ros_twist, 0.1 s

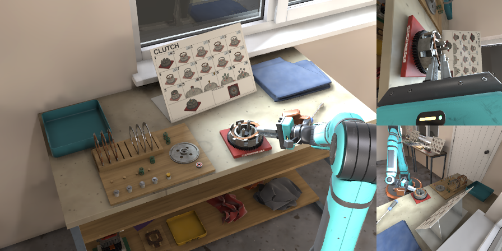R 535 -294 75, 91 33 -27, 25 9 96, 8. Camera -161 671 1103, 57 -50 -65, -68 -74 -2

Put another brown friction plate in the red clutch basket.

twist: {linear: {x: -0.041, y: -0.016, z: 0.073}, angular: {x: 0.00, y: 0.00, z: 0.00}}
gripper: {position: 0.009}
